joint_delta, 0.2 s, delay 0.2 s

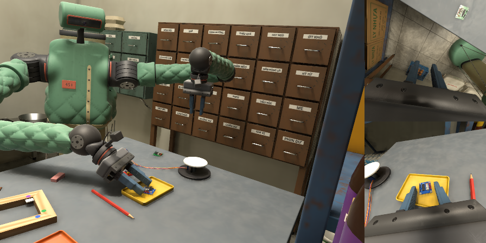R joints 72 17 -77 85 -117 35 10, 911 239 20, 44 76 -48, 87 -50 0, 44. L joints 127 79 -115 120 102 -103 6, 578 491 163, -10 7 -99, -57 -82 0, 30. Torso joints 493. Camera 1562 131 378, -93 29 -25, 27 96 10

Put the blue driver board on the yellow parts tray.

R512509508518506516508500
